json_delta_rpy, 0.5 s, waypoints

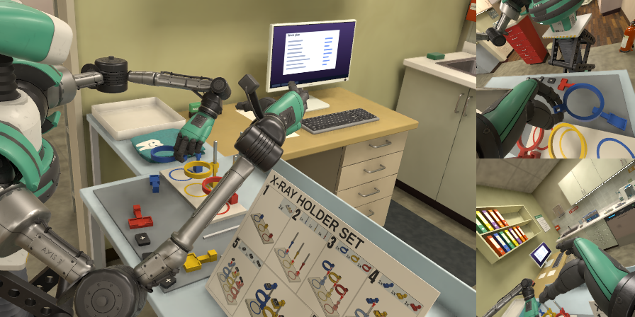R 559 -81 1291, -13 98 -16, 94 18 28, 96, tips 15 -12 123, 21 106 124, 4 106 125, -13 107 122, -28 104 102. L 429 274 982, -20 13 -97, 58 82 0, 14, tips 15 -31 125, 24 -60 126, 6 -61 125, -10 -43 56, -22 -42 51. Base. Camera 295 -970 1614, 21 87 -45, 98 -20 8

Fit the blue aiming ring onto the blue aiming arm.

{"right": {"position": {"x": 0.0, "y": -0.1, "z": 0.0}}, "left": {"position": {"x": 37.9, "y": 84.3, "z": 47.2}, "rotation": {"roll": 0.0, "pitch": -0.1, "yaw": 32.3}, "grip": 0.00, "thumb": {"thumb_x": 1.9, "thumb_y": -16.6, "thumb_z": -4.9}, "index": {"index_x": -1.7, "index_y": 9.3, "index_z": -2.9}, "middle": {"middle_x": 0.2, "middle_y": 6.6, "middle_z": -2.6}, "ring": {"ring_x": -0.2, "ring_y": -0.4, "ring_z": -0.2}, "little": {"little_x": 0.7, "little_y": 0.6, "little_z": 0.4}}}
